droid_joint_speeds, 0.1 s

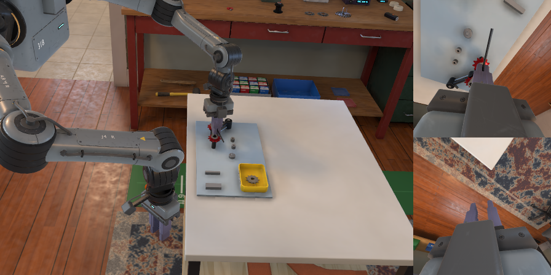R joints 69 53 -89 88 -74 -12 70, 480 -344 111, 0 0 -100, 81 -59 0, 25. L joints 72 20 -90 59 -76 -11 62, 572 168 101, 0 0 -100, -91 -41 0, 3. Torso joints 525. Base. Camera 642 -1099 984, -6 81 -59, 99 13 7

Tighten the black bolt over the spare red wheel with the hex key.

[0.00, -0.01, 0.00, 0.00, 0.00, 0.00, 0.00, 0.73, -0.01, 0.00, 0.05, -0.10, -0.01, -0.01, 2.13, 1.00, 0.000, 0.000, 0.000, 0.00]
